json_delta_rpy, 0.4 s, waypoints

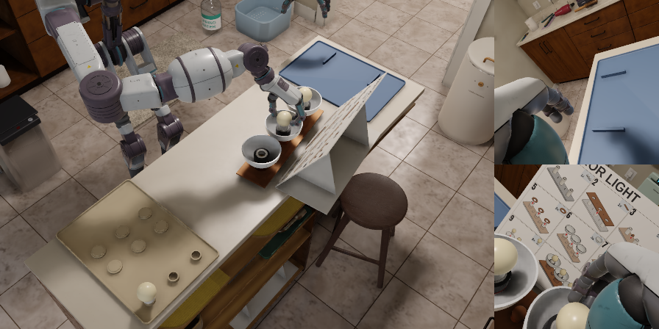R 735 223 140, -2 -1 -100, 86 50 -2, 46, tips 21 24 153, 34 89 155, 9 91 155. L 382 613 195, 0 0 -100, -71 -71 0, 119, tips 22 22 148, 30 -138 149, 6 -138 150. Camera 1557 -551 1267, -50 38 -78, 60 80 0

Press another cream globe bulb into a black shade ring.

{"right": {"position": {"x": -0.2, "y": -0.2, "z": -0.5}, "rotation": {"roll": 0.0, "pitch": -0.4, "yaw": 0.0}, "grip": 0.54, "thumb": {"thumb_x": -0.1, "thumb_y": -9.0, "thumb_z": 0.0}, "index": {"index_x": -0.3, "index_y": 12.0, "index_z": 0.0}, "middle": {"middle_x": 0.2, "middle_y": 10.1, "middle_z": 0.0}}, "left": {"position": {"x": 0.1, "y": -0.3, "z": -0.4}, "rotation": {"roll": 0.1, "pitch": 0.1, "yaw": 0.0}, "thumb": {"thumb_x": -1.1, "thumb_y": 1.1, "thumb_z": 0.6}}}
